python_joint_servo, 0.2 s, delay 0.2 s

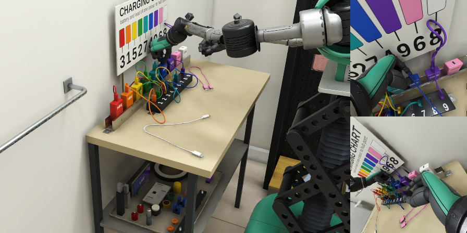R joints 18 29 -7 73 108 -50 3, 564 -199 112, 7 98 -17, 99 -9 -10, 7, tips 15 31 124, 15 63 126, 6 44 74, -10 40 66, -21 39 60. L joints 76 10 -86 53 49 -42 66, 683 -23 110, 8 -30 -95, -100 -5 -7, 0, tips 14 -35 125, 16 -56 126, 7 -45 63, -10 -43 56, -22 -42 51. Torso joints 308. Base. Camera 28 1398 744, 33 -80 -50, -92 -40 4
right.servo_j([0.313, 0.504, -0.127, 1.280, 1.892, -0.877, 0.050])
right.gripper.move(0.007)
right.move_thumb(0.015, 0.031, 0.124)
right.move_index(0.015, 0.063, 0.126)
right.move_middle(0.006, 0.044, 0.074)
right.move_ring(-0.010, 0.040, 0.066)
right.move_little(-0.021, 0.039, 0.060)
left.servo_j([1.333, 0.183, -1.503, 0.930, 0.859, -0.741, 1.145])
left.gripper.move(0.000)
left.move_thumb(0.014, -0.035, 0.125)
left.move_index(0.016, -0.056, 0.126)
left.move_middle(0.007, -0.045, 0.063)
left.move_ring(-0.010, -0.043, 0.056)
left.move_little(-0.022, -0.042, 0.051)
torso.move(0.308)
base.move(0.000, 0.000, 0.000)

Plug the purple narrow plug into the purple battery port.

right.servo_j([0.313, 0.503, -0.127, 1.278, 1.892, -0.877, 0.049])
right.move_index(0.015, 0.063, 0.125)
left.servo_j([1.332, 0.186, -1.503, 0.935, 0.855, -0.742, 1.149])
left.gripper.move(0.010)
left.move_thumb(0.015, -0.028, 0.124)
left.move_index(0.014, -0.066, 0.125)
left.move_middle(0.006, -0.044, 0.074)
left.move_ring(-0.010, -0.041, 0.063)
left.move_little(-0.021, -0.040, 0.056)
